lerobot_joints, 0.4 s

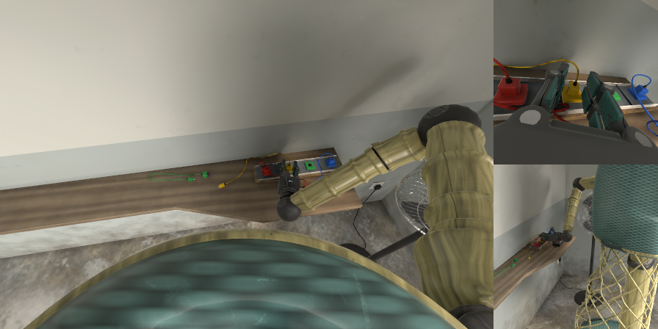R joints 81 32 39 117 -15 97 136, 672 -170 63, 96 -13 -25, -13 -99 0, 35. Torso joints 809. Head 1 55. Camera 123 1 847, 58 1 -81, 2 -100 0
{"j1.pos": 81.3, "j2.pos": 31.9, "j3.pos": 39.1, "j4.pos": 117.4, "j5.pos": -14.8, "j6.pos": 96.7, "j7.pos": 136.1, "grip.pos": 31, "t1.pos": 808.8, "pan.pos": 1.1, "tilt.pos": 54.5}

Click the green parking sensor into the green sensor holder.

{"j1.pos": 88.9, "j2.pos": 35.4, "j3.pos": 40.1, "j4.pos": 127.9, "j5.pos": -7.5, "j6.pos": 95.8, "j7.pos": 131.5, "grip.pos": 31, "t1.pos": 810.2, "pan.pos": 1.3, "tilt.pos": 54.5}
